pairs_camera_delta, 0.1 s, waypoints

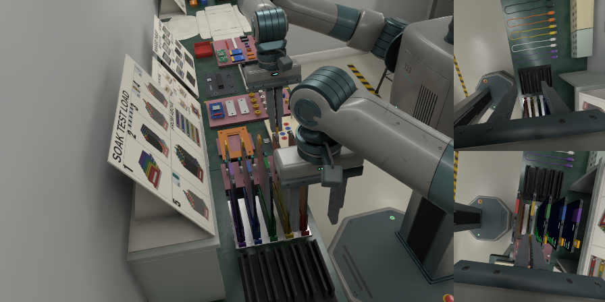R 129 -65 953, 13 84 53, -98 17 -3, 5. L 156 123 657, 11 75 65, -98 17 -4, 60. Camera 893, -11 -75 -65

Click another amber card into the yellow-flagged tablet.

R: position x=+0 y=+6 z=+5 rotation rx=+0.0 ry=+0.1 rz=-0.1 grip=-5 | L: position x=+0 y=+0 z=+0 rotation rx=-0.2 ry=-0.1 rz=-0.2
